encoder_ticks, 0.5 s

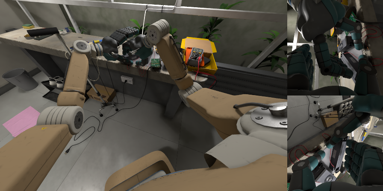R joints 49 31 106 34 -93 1, 734 -231 61, 69 20 -70, 63 32 71, 68, tips 0 -48 180, 43 46 184, 14 46 184, -14 46 184, -43 46 184. L joints 72 -1 55 73 -64 -55, 748 -215 113, 20 -96 -20, -13 18 -98, 156, tips 0 96 181, 43 -93 184, 14 -93 184, -14 -93 184, -43 -93 184. Torso joints 222. Camera 159 -34 391, 57 -27 -78, -42 -91 0
2605,2397,3253,2433,994,2061,68,0,-48,180,43,46,184,14,46,184,-14,46,184,-43,46,184,2863,2038,2668,2878,1319,1421,156,0,96,181,43,-93,184,14,-93,184,-14,-93,184,-43,-93,184,222

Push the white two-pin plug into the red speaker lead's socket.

2606,2364,3259,2358,980,2097,73,0,-53,181,43,46,184,14,46,184,-14,46,184,-43,46,184,2863,2037,2667,2878,1319,1419,156,0,100,179,43,-94,184,14,-94,184,-14,-94,184,-43,-94,184,222
